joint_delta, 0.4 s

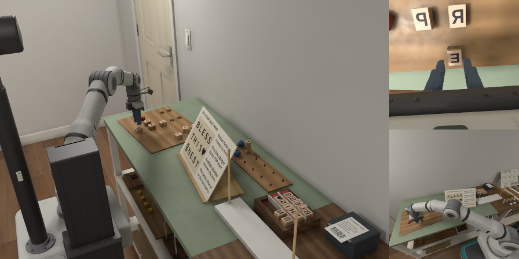R joints 33 61 54 0 65 49, 663 -396 74, 0 0 -100, -99 -13 0, 31. Torso joints 546. Base. Camera -1179 66 978, 82 -34 -46, -41 -91 -5

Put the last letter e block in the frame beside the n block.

R500518510500472505505 B500500500
